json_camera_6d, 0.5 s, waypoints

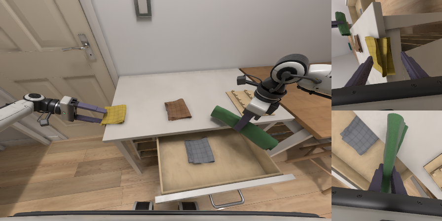R 317 66 477, 0 67 75, 72 -52 46, 19. L -337 32 587, 86 25 45, -50 62 60, 80. Base. Head 0 48. Camera 1260, 0 -67 -74
{"right": {"position": [0.317, 0.066, 0.477], "rotation": [-0.697, -0.533, 0.479, 0.717, -0.521, 0.463], "gripper": 0.019}, "left": {"position": [-0.337, 0.032, 0.587], "rotation": [0.126, 0.740, -0.660, -0.501, 0.622, 0.602], "gripper": 0.080}, "base": [0.000, 0.000, 0.000], "head": [0.002, 0.839]}

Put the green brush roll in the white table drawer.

{"right": {"position": [0.317, 0.125, 0.433], "rotation": [-0.974, -0.171, 0.150, 0.227, -0.725, 0.651], "gripper": 0.010}, "left": {"position": [-0.337, 0.032, 0.587], "rotation": [0.126, 0.740, -0.660, -0.501, 0.622, 0.602], "gripper": 0.080}, "base": [0.000, 0.000, 0.000], "head": [0.003, 0.839]}
